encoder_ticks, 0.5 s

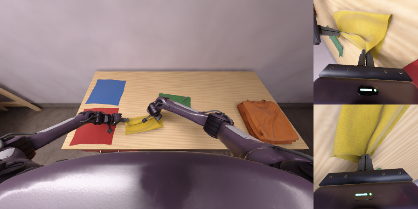R joints 42 9 -75 65 -52 -51 -19, 481 19 840, 24 1 -97, 66 73 17, 2. L joints 26 55 -66 75 -31 20 -71, 445 231 839, 24 -67 -70, -16 69 -71, 2. Torso joints 898. Base. Head 0 58. Camera 124 2 1594, 53 0 -85, 0 -100 0
2528,2151,1200,2788,1458,1464,1827,2,2347,2678,1295,2905,1696,2276,1240,2,898,0,0,2048,2048,2709

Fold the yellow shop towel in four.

2532,2138,1253,2814,1300,1357,1908,0,2343,2681,1302,2955,1698,2234,1263,5,898,0,0,2048,2048,2709
